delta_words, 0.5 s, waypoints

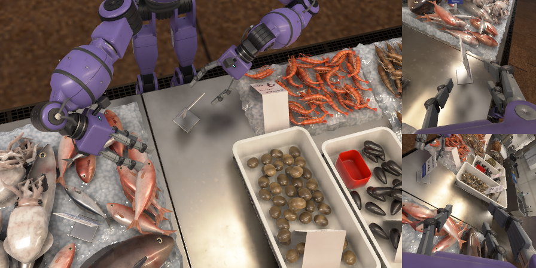R -54 1180 467, 79 61 -3, 37 -51 -78, 80. L 152 1367 750, -61 68 -40, -73 -30 61, 80. Camera 2509, 9 91 40, 100 -10 0

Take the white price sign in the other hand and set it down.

R right 0 tipaway 0 L right 41 up 66 away 26 tipaway 0 open 1
